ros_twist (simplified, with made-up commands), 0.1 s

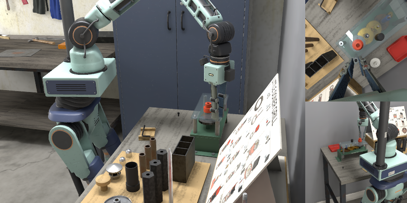R 536 -161 157, -1 0 -100, 58 82 0, 20. Base. Camera 490 -1288 672, -15 91 -38, 99 14 -5

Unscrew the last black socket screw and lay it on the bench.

twist: {linear: {x: 0.000, y: -0.005, z: -0.013}, angular: {x: 0.00, y: 0.00, z: 0.00}}
gripper: {position: 0.000}
cmd_vel: {linear: {x: 0.000, y: 0.000}, angular: {z: 0.00}}
